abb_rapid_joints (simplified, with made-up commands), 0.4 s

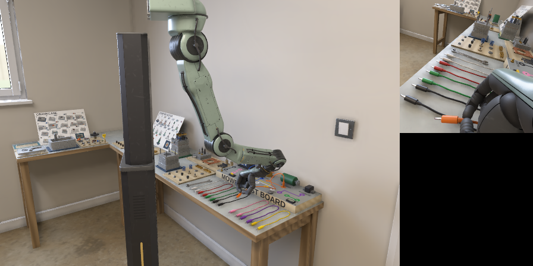R joints -17 14 63 35 -101 -91, 374 203 28, -34 -14 -93, -40 92 0, 0, tips 22 47 130, 26 64 131, 8 52 80, -14 49 72. Torso joints 830. Base. Camera -58 -1091 671, 16 96 -23, 99 -16 0
MoveAbsJ [-16.6,13.8,62.9,35.1,-100.6,-90.5], v10, fine, tool0;
g_MoveTo 0.0;
Set_thumb [22.0,46.8,129.6];
Set_index [25.5,64.4,131.4];
Set_middle [8.3,52.3,79.9];
Set_ring [-13.6,48.7,72.1];
Set_torso [829.7];
Set_base [0.0,0.0,0.0];

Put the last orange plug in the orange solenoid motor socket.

MoveAbsJ [-16.3,6.9,84.9,37.9,-102.0,-91.9], v300, fine, tool0;
Set_thumb [27.1,72.7,111.6];
Set_index [30.8,39.3,113.4];
Set_middle [8.4,53.6,75.6];
Set_ring [-13.6,50.3,68.0];
Set_base [0.1,0.0,0.0];
